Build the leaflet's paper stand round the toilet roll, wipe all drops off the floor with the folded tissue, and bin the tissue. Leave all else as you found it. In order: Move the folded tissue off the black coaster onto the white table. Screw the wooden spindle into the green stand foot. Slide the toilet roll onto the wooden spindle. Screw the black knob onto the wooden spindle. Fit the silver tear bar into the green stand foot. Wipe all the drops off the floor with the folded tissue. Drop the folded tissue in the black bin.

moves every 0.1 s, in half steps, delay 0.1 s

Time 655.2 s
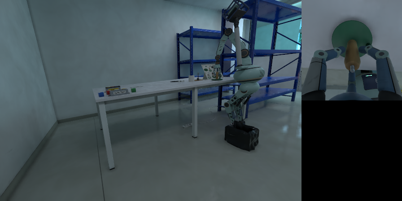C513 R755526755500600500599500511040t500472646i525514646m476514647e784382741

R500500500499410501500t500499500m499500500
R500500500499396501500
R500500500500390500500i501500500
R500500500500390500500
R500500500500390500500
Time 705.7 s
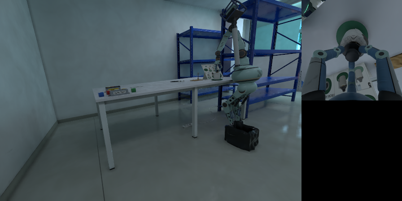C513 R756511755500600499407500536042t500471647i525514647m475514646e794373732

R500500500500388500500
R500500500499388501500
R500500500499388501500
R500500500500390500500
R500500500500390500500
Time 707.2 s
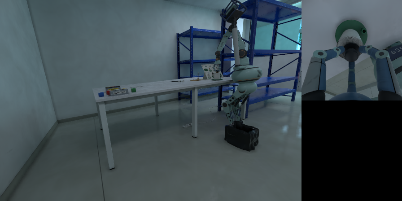C513 R756511755500600500576499434042t500471647i525514647m475514646e794373732

hold
Rt500505500i496498500m504498500
R500500500500504500500
R499500501500510500500t500505500i496498500
R499500501501514501500t500500499i496498500m504498500
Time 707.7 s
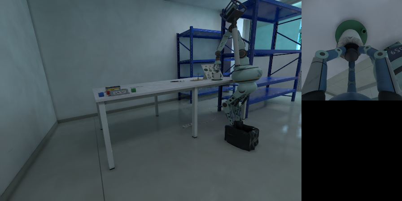C513 R756511755500600500573500432034t500475647i522512647m478513646e794373732

R500500500501520501500t500499500i496498500m501499500
R499500499500530500500t500504499i495498498m504497498
R499500499500550500500t500511497i488494495m511493495
R499500501500570500500t500516494i482490490m517489491
R500500500500590500500t500513494i483491491m515490492
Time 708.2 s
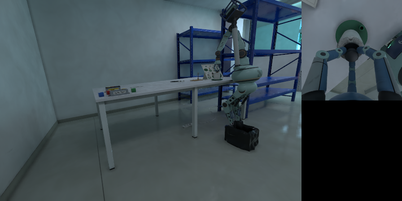C513 R756511755500600500542500409031t500477646i520511647m480513646e794373732

R500500500500604500500t500513494i483491491m515489492
R500500500500610500500t500515494i481490490m517488491
R500500500499612499500
R500498500499612499500
R500498500501610499500
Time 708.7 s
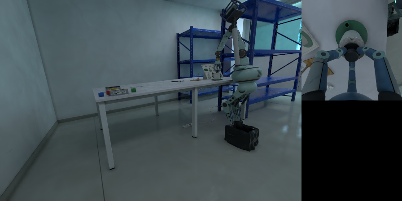C513 R756511755500600500446499416030t500477646i520511646m481513646e794373732

R499500499501610499500
R499500499500610500500
R500500500500610500500
R500500500500610500500
R500500500499612499500
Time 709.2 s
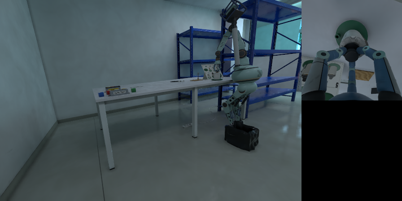C513 R755511755500600501400500504030t500477646i520511646m481513646e794373732

R500500500500612500500
R500500500500612500500
R500498500500612500500
R500500500500610500500
R500500500500612500500
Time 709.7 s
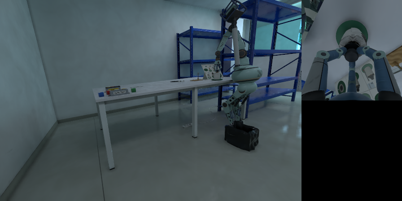C513 R755511755500600500453500588030t500477646i520511646m481513646e793373732

R500498500500610500500
R500500500500610500500
R500500500500610500500
R500498500500612500500
R500500500500612500500
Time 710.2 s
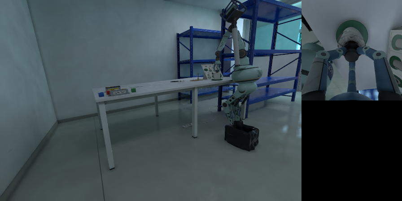C513 R755511755500600500551500586030t500477646i520511646m481513646e793373732

R500500500500612500500
R500498500501612499500
R499500499501612499500
R499500499500610500500
R500500500500604500500
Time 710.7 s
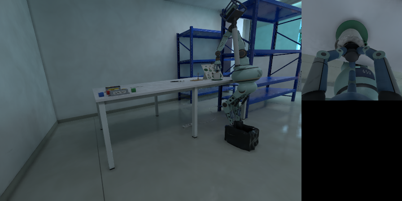C513 R755511755499600500600501499030t500477646i520511646m481513646e793373732

R500500500500566500500
R500498500500522500500
hold
hold
R499500499501498499500t500512495i486493493m513491494
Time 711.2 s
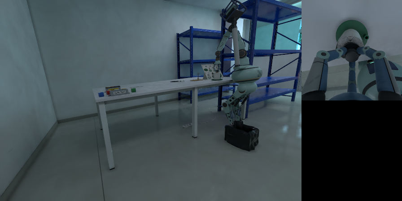C513 R756511755499600500596501470030t500477646i520511646m481513646e794373732

R499500499501496499500t500504498i495498498m504497498
R499498499499492499500t500499500i501500500m499500500
R500500500499486499500t500497500i502501500m497501500
R501500499500480500500t500496500i503501500m497502500
R501500499500470500500
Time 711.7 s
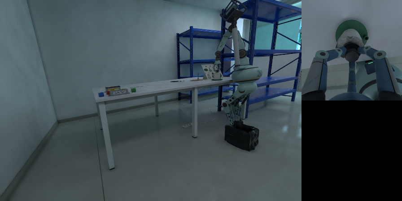C513 R755511755500600500598500480036t500474646i522513647m478514646e793373732

R500500500500450500500t500498500m499501500
R500500500500428500500t500499500i501501500m499500500
R500500500500410500500t500499500i501501500
R500500500499396501500t500499500m498500500
R500500500499390501500
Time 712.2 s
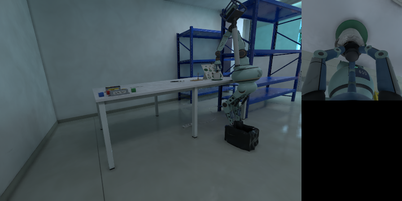C513 R755511755500600500587500549041t500472646i524514647m476515646e793373732

R500500500500390500500
R500500500500388500500
R500500500497390500500
R500500500497390500500
R500500500500388500500
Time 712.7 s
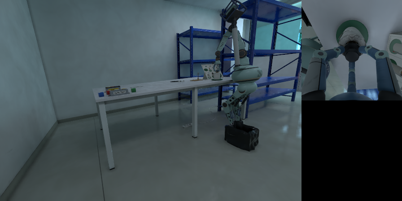C513 R756511755500600500502500600042t500471646i525514647m475515646e793373732

R500500500500390500500
R500500500499392501500
R500500500497390500500
R500500500500388500500
R500500500500388500500
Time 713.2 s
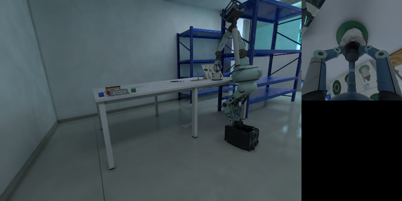C513 R755511755500600500415500553042t500471646i525514647m475515646e793373732

R500500500500390500500
R499500501499390501500
R500500500497390500500
R500500500499390499500
R500500500500390500500
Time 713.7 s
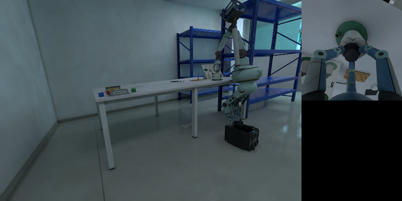C513 R755511755501600500411500454042t500471646i525514647m475515646e793373732

R500500500500388500500
R500500500499388501500
R500500500499388501500
R500500500500390500500
R500500500500390500500
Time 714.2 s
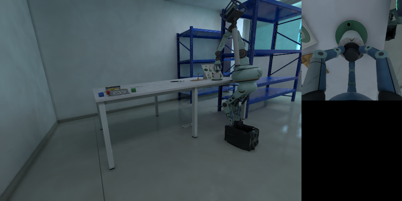C513 R755511755501600500495500400042t500471646i525514647m475515646e793373732

R500500500499390501500
R500500500499392501500
R500500500500402500500
R500500500500438500500
R500500500500478500500
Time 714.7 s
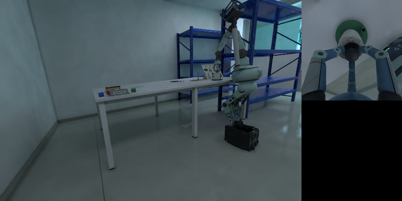C513 R755511755501600500573500432042t500471646i525514647m475515646e793373732

hold
hold
R500500500500504500500t500505500i496497500m503498500
R500500500500506500500
R501500501500508500500t500505500i496497500m503498500
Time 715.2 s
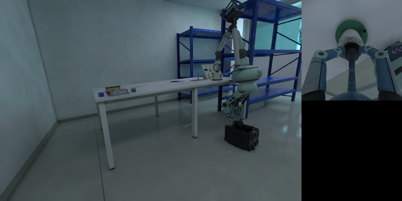C513 R755511755501600500573500432036t500475647i522513647m477514646e793373732

R501500501500512500500t500499500i499500500m503498500
R500500500500520500500t500499500m503498501
R500500500500530500500m503498501
R500500500500550500500t500505499i494497498m503497499
R500500500501572501500t500510497i488493495m509494495
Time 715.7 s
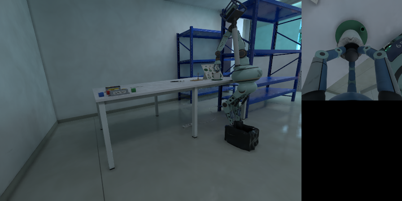C513 R756511755500600500553500415034t500475647i521512647m479513647e793373732

R500500500500592500500t500510496i487493494m511493494
R500500500500604500500t500511495i486493493m512492493
R500500500500610500500t500512495i484492493m514491493
R500500500500612500500t500513495i483491492m515490492
R500498500500612500500t500514494i481490490m517489490
